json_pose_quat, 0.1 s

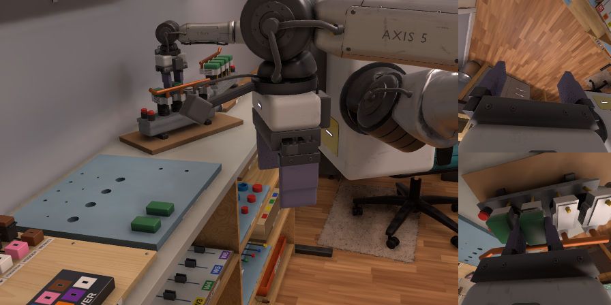R 362 -724 1078, 0 0 -100, -84 -54 0, 34. L 283 440 1239, 0 0 -100, 0 -100 0, 94. Base. Camera 417 943 1476, -13 -92 -37, -99 16 -5
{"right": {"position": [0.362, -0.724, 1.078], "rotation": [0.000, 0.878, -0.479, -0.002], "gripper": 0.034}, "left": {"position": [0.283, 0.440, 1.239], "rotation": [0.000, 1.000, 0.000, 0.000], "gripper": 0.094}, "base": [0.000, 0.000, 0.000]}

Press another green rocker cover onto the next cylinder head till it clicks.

{"right": {"position": [0.362, -0.724, 1.072], "gripper": 0.000}}
